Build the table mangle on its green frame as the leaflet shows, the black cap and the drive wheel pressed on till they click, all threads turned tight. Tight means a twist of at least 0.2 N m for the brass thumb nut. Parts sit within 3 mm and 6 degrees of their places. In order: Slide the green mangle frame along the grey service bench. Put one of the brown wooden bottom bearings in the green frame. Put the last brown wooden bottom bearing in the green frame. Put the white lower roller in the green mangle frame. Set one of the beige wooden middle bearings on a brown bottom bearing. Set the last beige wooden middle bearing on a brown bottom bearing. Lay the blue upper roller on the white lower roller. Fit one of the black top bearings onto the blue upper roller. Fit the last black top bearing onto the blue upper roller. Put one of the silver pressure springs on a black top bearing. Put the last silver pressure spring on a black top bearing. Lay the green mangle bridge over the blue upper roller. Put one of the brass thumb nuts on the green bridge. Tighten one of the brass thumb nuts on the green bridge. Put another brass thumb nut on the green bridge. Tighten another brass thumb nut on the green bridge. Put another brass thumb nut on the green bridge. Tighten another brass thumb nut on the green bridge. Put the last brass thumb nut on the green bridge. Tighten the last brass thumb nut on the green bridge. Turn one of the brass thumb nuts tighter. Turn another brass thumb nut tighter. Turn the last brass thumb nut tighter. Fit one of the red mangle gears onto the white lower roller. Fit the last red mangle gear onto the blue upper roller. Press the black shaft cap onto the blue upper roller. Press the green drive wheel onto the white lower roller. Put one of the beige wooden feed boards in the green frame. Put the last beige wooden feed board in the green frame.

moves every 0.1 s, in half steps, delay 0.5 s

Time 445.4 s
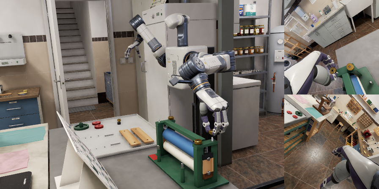C512 R479528800500600500407500464096t515488623i521606624m504606625r487607622l472604602e493462735 L554572448500600500444500583018t515469624i524437625m505436625r490457555l478458551e591525536

L500512500
L500512500
L500512500
L500510500
hold
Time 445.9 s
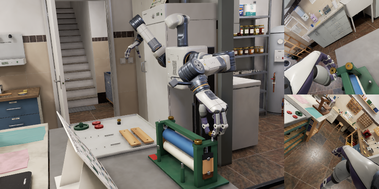C512 R479528800500600500407500464096t515488623i521606624m504606625r487607622l472604602e493462735 L554574448500600500444500583018t515469624i524437625m505436625r490457555l478458551e591525535

Lt500489497m500507497
L500504500500500500500t500488496i499504499m500508496
Lt500486496i499505499m500509496
Lt500487496m500508497
Lt500495499i500502500m500503499
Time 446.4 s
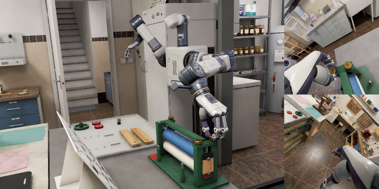C512 R479528800500600500407500464096t515488623i521606624m504606625r487607622l472604602e493462735 L554577448500600500444500583017t515469624i524438625m505436625r490457555l478458551e591525535

Lt500501500i500499500m500499500
Lt500503500i500497500m500497500
Lt500503500i500496500m500497500
hold
L502500499t500502500i500499500r500501501l500501501
L508496491t500502500i500499500r500501502
L519494480m501500500r500502506l501502505
L531494489t500501500r500501504l501501503
L540498509
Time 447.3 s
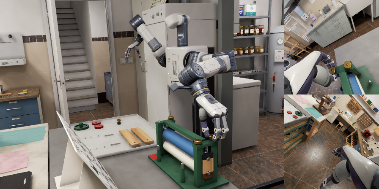C512 R479528800500600500407500464096t515488623i521606624m504606625r487607622l472604602e493462735 L554578448500600500444500583023t515472624i524434625m505433625r490457555l478458551e591525535

L528500532t499493499r500500502l500500502
L496500546t499492499
L467498531t500497500r500500502l500500503
L452498500t500500501i499499500r500500502
L445498476t500501500r500500502
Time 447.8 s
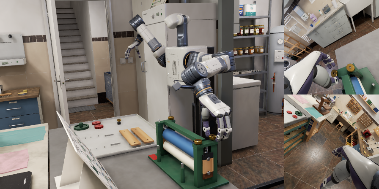C512 R479528800500600500407500464096t515488623i521606624m504606625r487607622l472604602e493462735 L556577447500600500445500583033t516481625i524433625m506432625r490459560l479460555e591525535

L442500467t500501500m500499501r500500502l500500501
L468500461i500507499
L501500453i500503500m500505499r500501501l500501501
L534500471i500501500m500504499r500501501e494496501
L547500498i500499500m500501499
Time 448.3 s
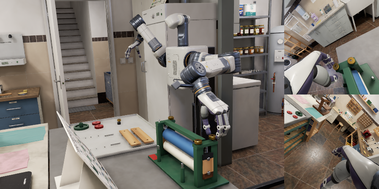C512 R480528800500600500407500464096t515488623i521606624m504606625r487607622l472604602e493462735 L555577452500600500444500583029t515474625i524427626m506432625r490459563l478460557e597526536

L552500523r500500501l501500501
L551500533498500501500
L531502542t492497499
L500502548t492492499
L466500529t498497499
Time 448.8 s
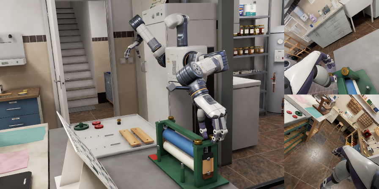C512 R479528800500600500407500464096t515488623i521606624m504606625r487607622l472604602e493462735 L552577444500600500444500583027t515474624i523433625m506432625r490460565l478461559e583525535

L453500499t501499500
L447500475
L443498468
L470498460i500507499
L500500452i500503500
